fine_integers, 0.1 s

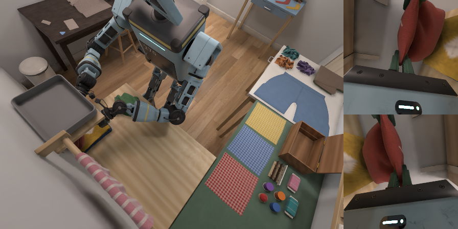R 666 -108 945, 92 34 -21, 23 -1 97, 9. L 664 5 941, 93 -29 -22, -24 -3 -97, 10. Base. Camera 688 456 1709, -44 -20 -87, -61 78 14
66595,-10805,94543,12298,16115,13797,917,66404,467,94123,-12769,15734,-13518,962,0,0,0

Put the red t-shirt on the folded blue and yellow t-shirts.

65004,-10827,93682,12600,16354,13647,686,64814,444,93361,-13073,15968,-13366,753,-4,10,0
